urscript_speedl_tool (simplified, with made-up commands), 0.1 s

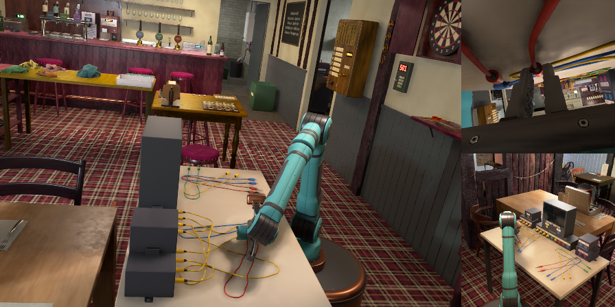R 150 749 1294, -13 58 80, -99 0 -15, 13. Camera 767, 4 32 95, 99 -12 0

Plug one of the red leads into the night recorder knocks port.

speedl(in_tool([-0.049, 0.009, -0.017, -0.07, 0.02, -0.04]), a=5)
rq_move(255)
